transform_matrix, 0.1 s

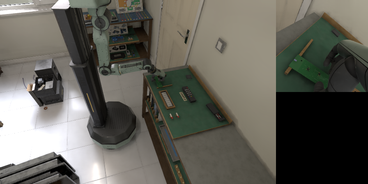R 496 56 44, 0 0 -100, 96 29 0, 29, tips 22 23 129, 22 89 130, 8 52 89, -13 48 80. Camera 334 -1015 1087, -1 66 -75, 100 3 0
matrix: -0.286 0.958 -0.001 0.496 0.958 0.286 0.005 0.056 0.005 0.000 -1.000 0.044; gripper: 0.029; thumb: 0.022 0.023 0.129; index: 0.022 0.089 0.130; middle: 0.008 0.052 0.089; ring: -0.013 0.048 0.080

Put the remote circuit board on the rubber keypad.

matrix: -0.292 0.957 0.000 0.496 0.957 0.292 0.005 0.056 0.005 0.002 -1.000 0.033; index: 0.022 0.090 0.130
